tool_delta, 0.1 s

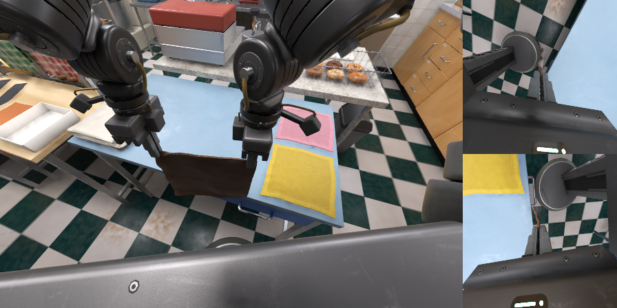R 47 307 198, -2 99 -10, -14 -10 -98, 3. L -188 307 230, -2 99 -11, 14 11 98, 4. Base. Head -6 54. Camera 1418, 0 81 58, 100 0 0

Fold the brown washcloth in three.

R500500500500500500497 L500500500500500500496 B500500500 E500500
